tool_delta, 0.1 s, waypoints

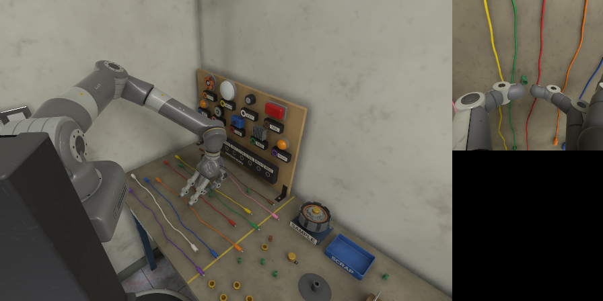R -70 753 770, -9 99 -8, -74 -12 -66, 7, tips 0 -16 158, 30 124 158, 0 14 160, -30 125 157. Base. Camera 798, 0 58 82, 100 0 0

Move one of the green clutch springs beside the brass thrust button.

R500500500500500500511t500494500i500501499m500505500r500500500 B500500499
